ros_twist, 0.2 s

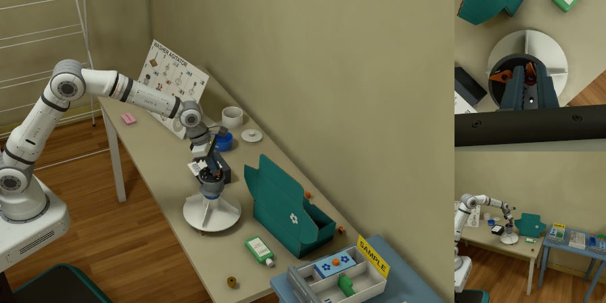R 550 -432 245, 19 -30 -93, -85 -52 -1, 13. Base. Camera -398 -1410 1409, 56 54 -62, 70 -71 1

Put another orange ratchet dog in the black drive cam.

twist: {linear: {x: 0.001, y: -0.001, z: -0.026}, angular: {x: 0.00, y: 0.00, z: 0.00}}
gripper: {position: 0.007}
cmd_vel: {linear: {x: 0.000, y: 0.000}, angular: {z: 0.00}}
